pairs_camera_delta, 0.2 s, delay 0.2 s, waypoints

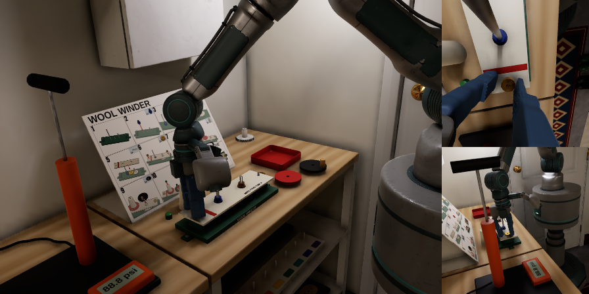R -55 153 857, 10 96 27, 41 21 -89, 35. Base. Camera 517, -6 -93 -37

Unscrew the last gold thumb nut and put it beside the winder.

position x=-14 y=+1 z=+1 rotation rx=+2.8 ry=+51.7 rz=+21.2 | base forward=+1 left=+0 turn_left=+0.0
